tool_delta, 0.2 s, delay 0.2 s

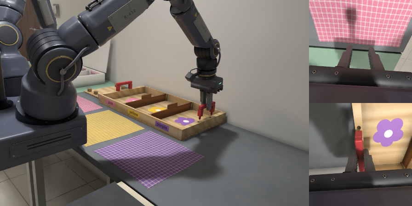R 218 311 939, 14 98 14, -71 0 71, 13. L -460 338 1198, -7 100 7, -71 0 -71, 36. Base. Camera 1192, 2 31 95, 100 -6 0

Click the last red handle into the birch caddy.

R505501498499500500487 L500500500 B500500500
